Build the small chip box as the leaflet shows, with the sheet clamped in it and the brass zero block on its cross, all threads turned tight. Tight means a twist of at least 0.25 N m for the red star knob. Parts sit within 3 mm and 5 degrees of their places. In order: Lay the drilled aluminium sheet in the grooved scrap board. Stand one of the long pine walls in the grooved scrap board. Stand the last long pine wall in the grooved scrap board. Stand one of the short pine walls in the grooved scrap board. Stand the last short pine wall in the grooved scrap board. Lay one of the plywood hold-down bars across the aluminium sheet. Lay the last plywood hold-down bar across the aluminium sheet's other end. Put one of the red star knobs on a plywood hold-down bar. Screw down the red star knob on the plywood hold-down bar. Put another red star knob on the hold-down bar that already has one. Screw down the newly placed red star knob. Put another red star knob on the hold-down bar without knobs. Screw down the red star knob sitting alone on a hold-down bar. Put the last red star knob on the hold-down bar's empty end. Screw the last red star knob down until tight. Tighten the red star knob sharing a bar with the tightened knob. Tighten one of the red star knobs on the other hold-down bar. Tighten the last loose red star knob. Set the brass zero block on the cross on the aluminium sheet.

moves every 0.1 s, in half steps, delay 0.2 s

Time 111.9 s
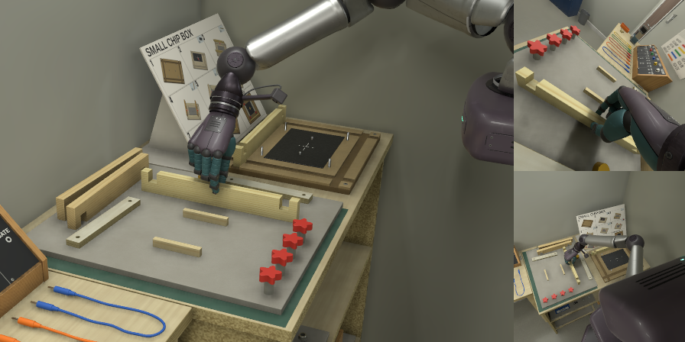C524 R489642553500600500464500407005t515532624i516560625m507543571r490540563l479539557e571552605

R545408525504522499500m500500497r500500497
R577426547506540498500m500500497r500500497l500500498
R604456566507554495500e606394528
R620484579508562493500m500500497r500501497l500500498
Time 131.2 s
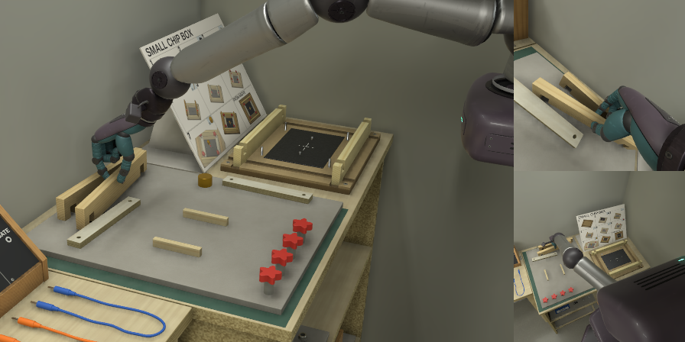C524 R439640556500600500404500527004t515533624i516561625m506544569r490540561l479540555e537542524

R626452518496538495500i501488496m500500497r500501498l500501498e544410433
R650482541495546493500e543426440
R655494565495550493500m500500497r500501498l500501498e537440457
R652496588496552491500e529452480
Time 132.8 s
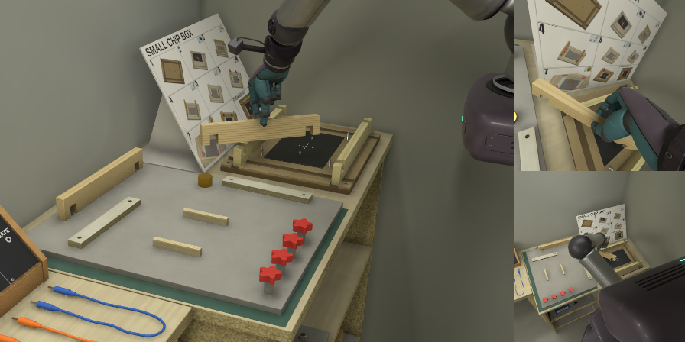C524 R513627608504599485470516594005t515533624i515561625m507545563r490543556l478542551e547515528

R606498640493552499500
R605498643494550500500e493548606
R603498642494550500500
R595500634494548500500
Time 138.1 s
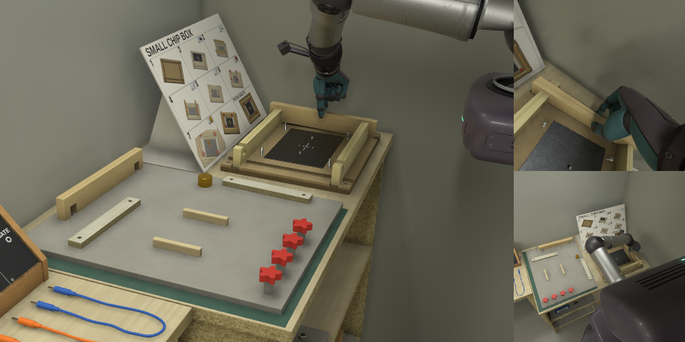C524 R551641661499600499535501594005t515533624i515561625m507545563r490543556l478542551e539546557

R502494499
hold
hold
R500492500
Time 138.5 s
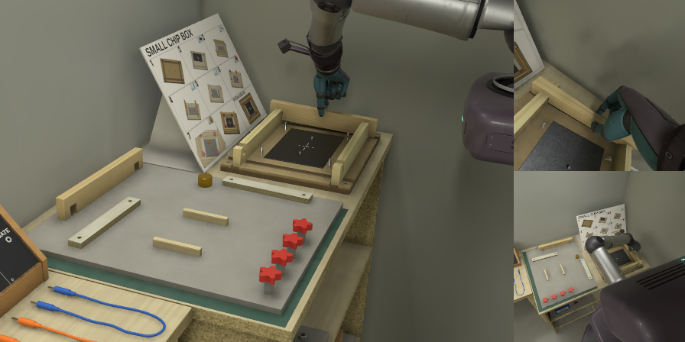C524 R551639661499600499535501594005t515533624i515561625m507545563r490543556l478542551e539545557

R500486500
R500480500
R502476499
R502474499
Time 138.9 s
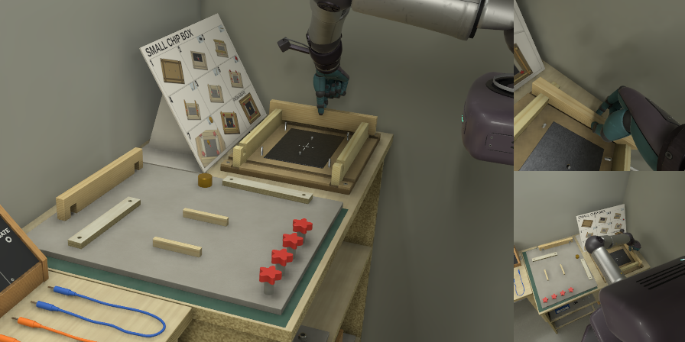C524 R551638662499600499535501594005t515533624i515561625m507545563r490543556l478542551e539545557

R502474499498500501500
R503474501493500503500
R505476502485500506500
R504474505476500510500
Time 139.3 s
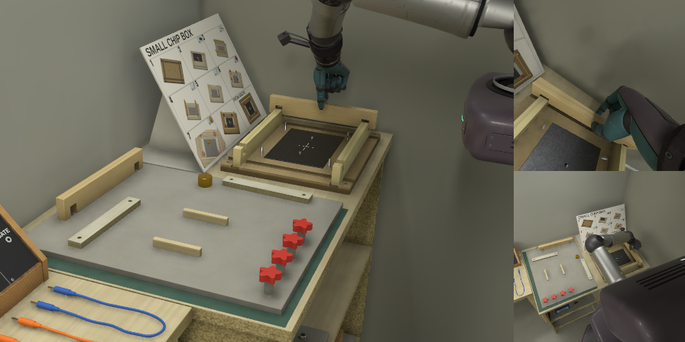C524 R551634662499600499535502594005t515533624i515561625m507545563r490543556l478542551e540542556

R505474507470500512500
R504478505468500513500
R506484504470500512500
R503490503480500508500
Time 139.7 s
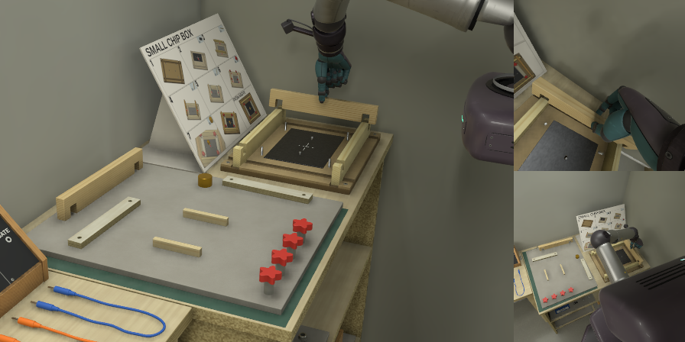C524 R551631662494599486535515592005t515533624i515561625m507545563r490543556l478542551e543536562

hold
hold
hold
hold
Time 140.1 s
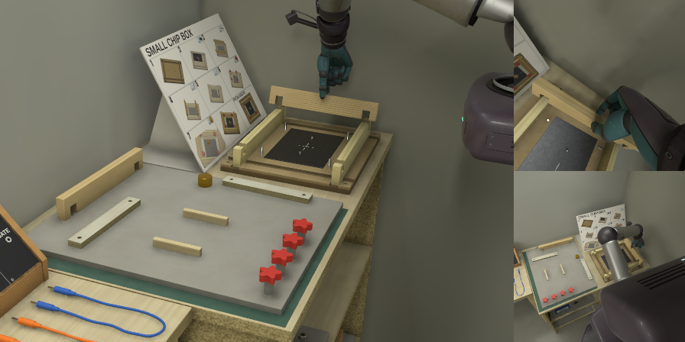C524 R551629662490596475534527590005t515533624i515561625m507545563r490543556l478542551e547531570

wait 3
R503500497
R503504497501498497500
R502508495
R501512497
R501512497
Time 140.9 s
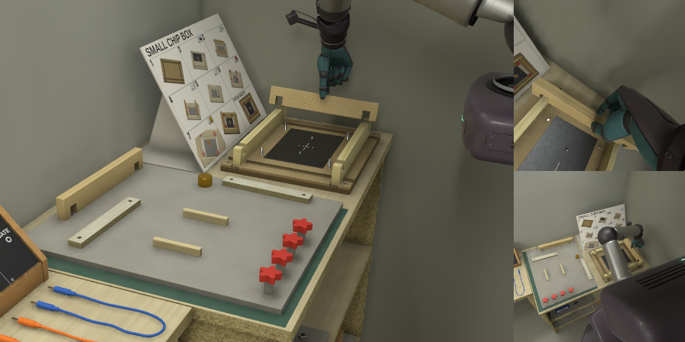C524 R551629662490596475534527590005t515533624i515561625m507545563r490543556l478542551e547531570

R502512499
R502512499
R502514499
R504516499
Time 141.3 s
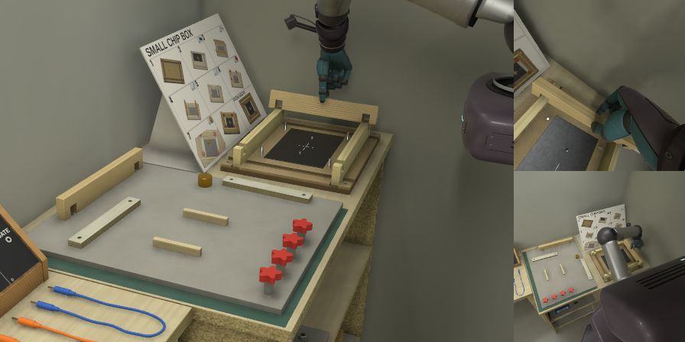C524 R551632662491596475533526590005t515533624i515561625m507545563r490543556l478542551e547533570

R504514499
R502514499
R501512497e496516500
R502512499
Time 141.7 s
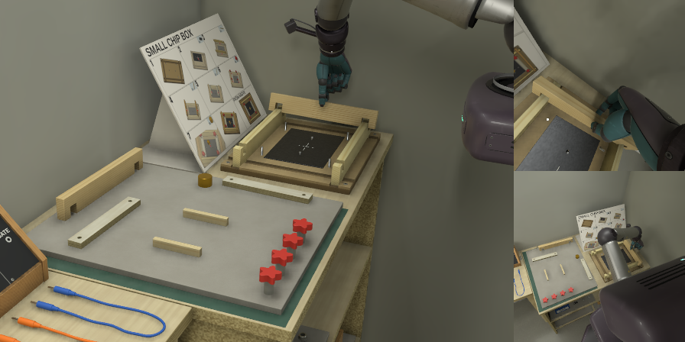C524 R551634662491596475533526590005t515533624i515561625m507545563r490543556l478542551e547534571

R503508501
R503504503502500499500
R504502505506500498500
R503500501514500497500
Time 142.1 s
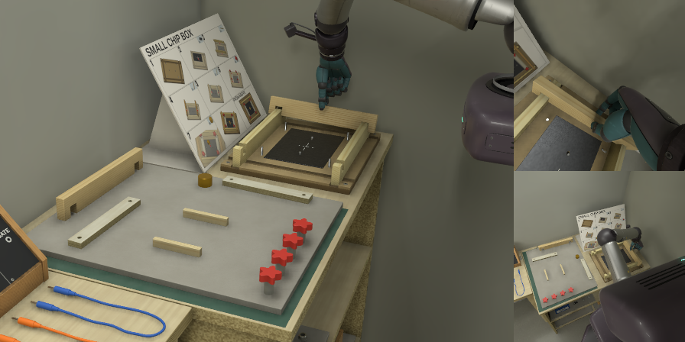C524 R551636662491596475533526590005t515533624i515561625m507545563r490543556l478542551e546536571

R501500497521500494500
R499500492527500491500
R498500490528500489500
R497504488526500490500
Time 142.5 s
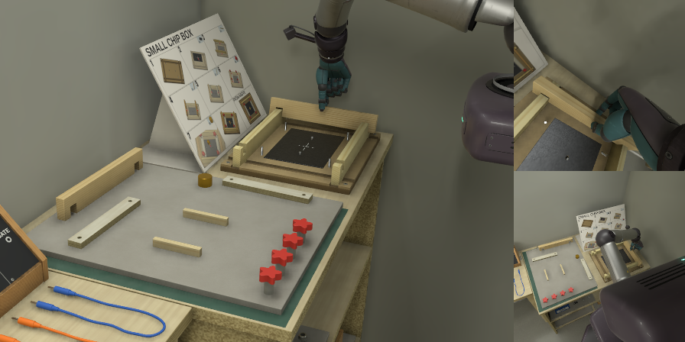C524 R551637663493598481534520592005t515533624i515561625m507545563r490543556l478542551e545538568

R498506490524500490500
R500510494
R500512496
R502512499
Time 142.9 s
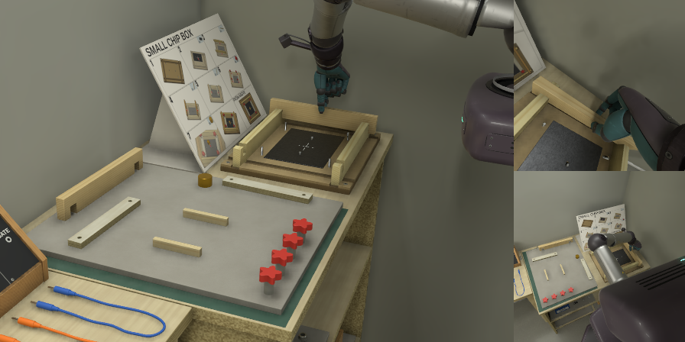C524 R551638662499600495535505594005t515533624i515561625m507545563r490543556l478542551e540543559

R502512499
R502510499
R502508499
R502508499
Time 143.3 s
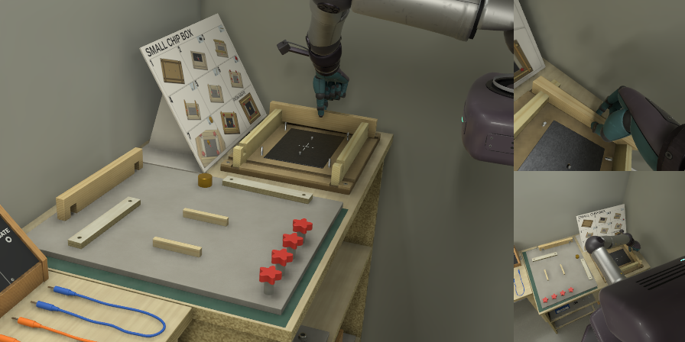C524 R551640661500600499535501594005t515533624i515561625m507545563r490543556l478542551e539546557

R502508499
R502506499
hold
hold
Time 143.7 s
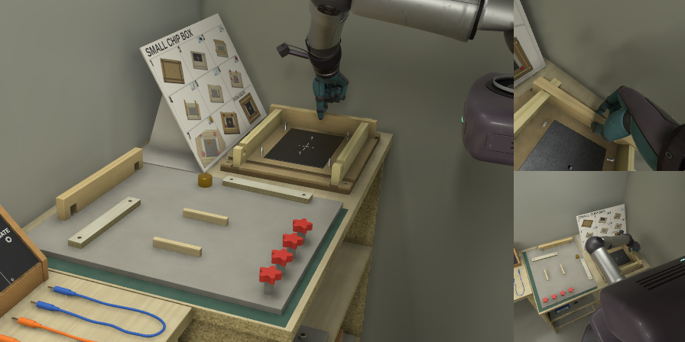C524 R551642661500600499535501594005t515533624i515561625m507545563r490543556l478542551e539547558

R502502499500500500500
hold
R502496499
R503494501500502500500
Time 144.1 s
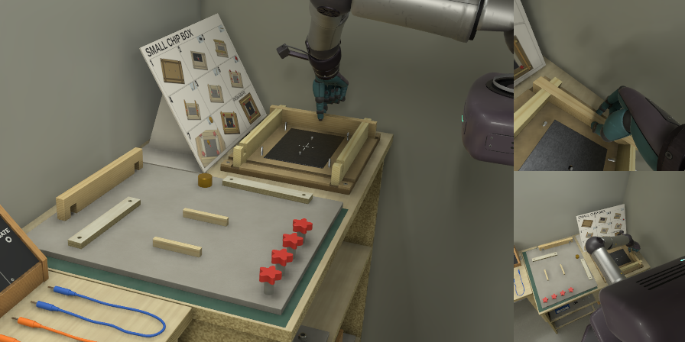C524 R551642662500600499535501594005t515533624i515561625m507545563r490543556l478542551e539547558

hold
R503498503
R503500501501502502500
R503502501
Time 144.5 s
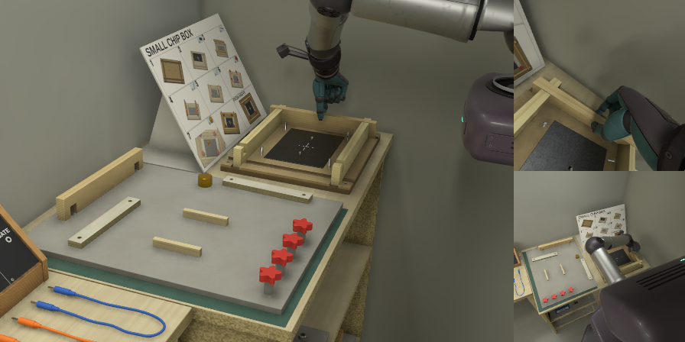C524 R551642662500600499535501594005t515533624i515561625m507545563r490543556l478542551e539547558

R502502499
R502504499500500500500
R502504499
R502504499500498500500
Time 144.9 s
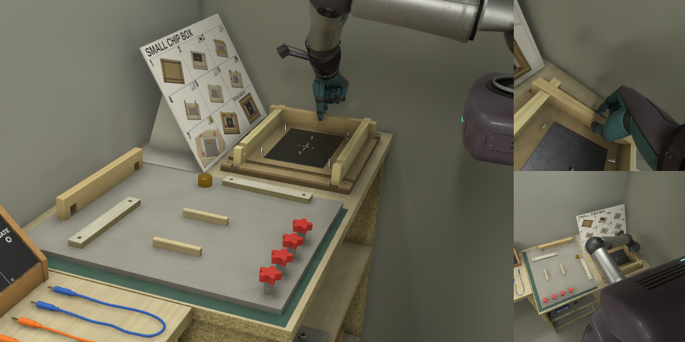C524 R551642662500600499536501593005t515533624i515561625m507545563r490543556l478542551e539548558

R501504497
hold
hold
R503504497
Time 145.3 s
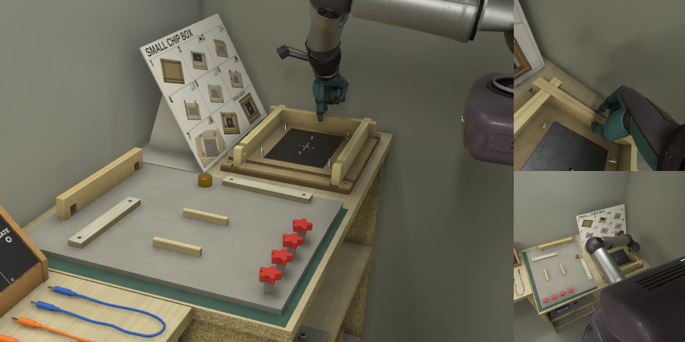C524 R551643662500600500535500594005t515533624i515561625m507545563r490543556l478542551e539548558

Rt502511497
hold
hold
R502498499
hold
hold
hold
R502498499
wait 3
Rt501508498i501492498
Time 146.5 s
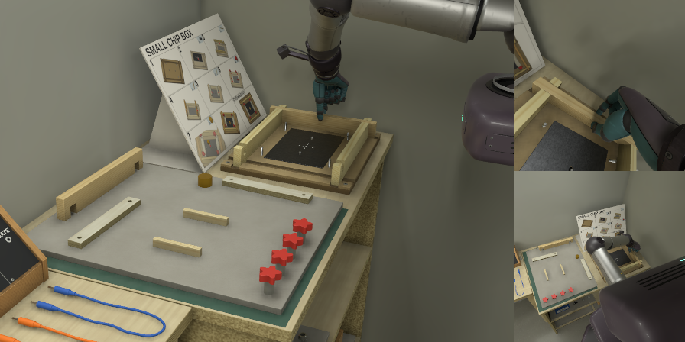C524 R551643662500600499535501594005t515533624i515561625m507545563r490543556l478542551e539547558

Rt500502499i500498499
Rt500499500i500501500
Rt500497500i500503500
Rt500495500i500504500
hold
Rt500496500m500499503r500498502l500499502
Ri500502500m500499506r500498504l500499503
Rr500498507l501498506
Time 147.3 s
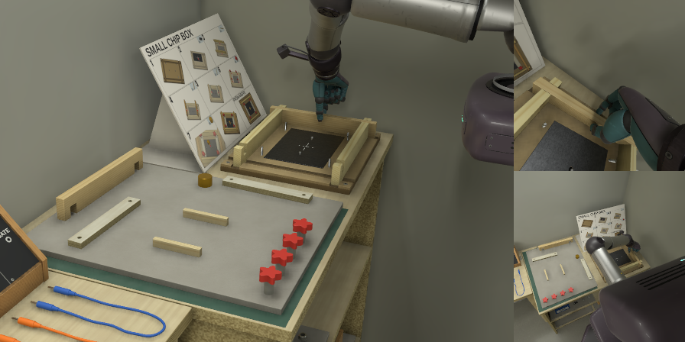C524 R551643662500600499535501594012t515528624i515566625m507545563r490543556l478542551e539547558

Rm500498505l500499504
R502496499m500498504
R501480497m500499504r500500502l500500502
R497462488500498500500t500499500r500500502
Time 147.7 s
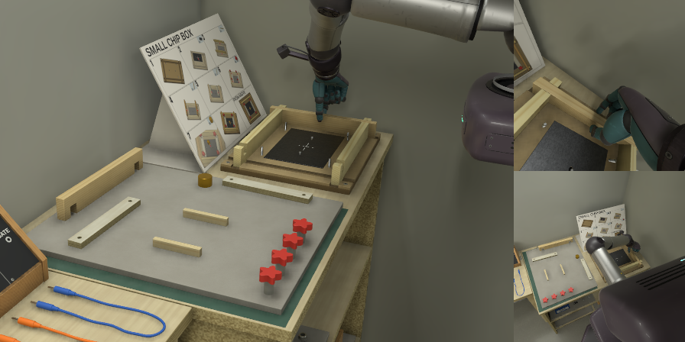C524 R551643662500600499535501594014t515526624i515568625m507543569r490541562l479540556e539547558

R485446463500490500500r500500502
R470442430500478500500m500501501l500500502
R449458395500468500500m500501501
R434480374500460500500
